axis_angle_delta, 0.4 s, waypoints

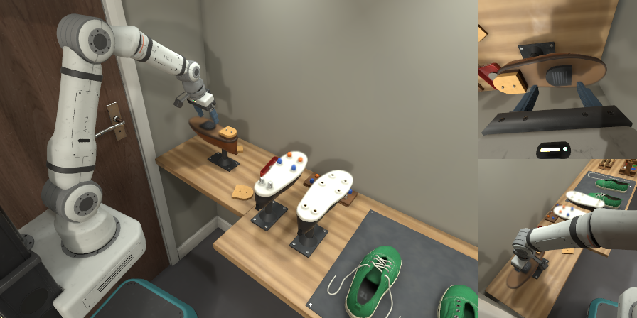R 631 -51 198, 33 -8 -94, 21 98 0, 77. Camera -224 -668 778, 70 39 -60, 48 -88 -1

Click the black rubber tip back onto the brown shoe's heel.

position: 0.0 0.3 -3.2; rotation: 0.48 -0.09 0.87 0.2
